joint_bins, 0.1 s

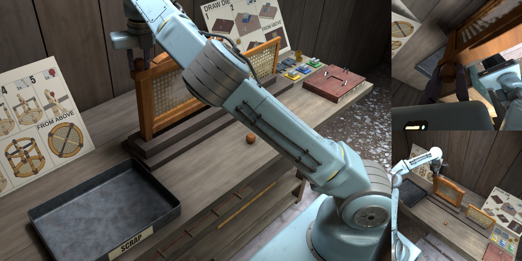R joints -44 50 -75 63 8 120 146, 630 133 306, 0 1 -100, -39 -92 -1, 28. Torso joints 470. Base. Camera -98 618 779, 58 -52 -63, -67 -74 0

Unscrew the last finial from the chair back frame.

135 123 145 123 120 124 93 0 128 128 128 128
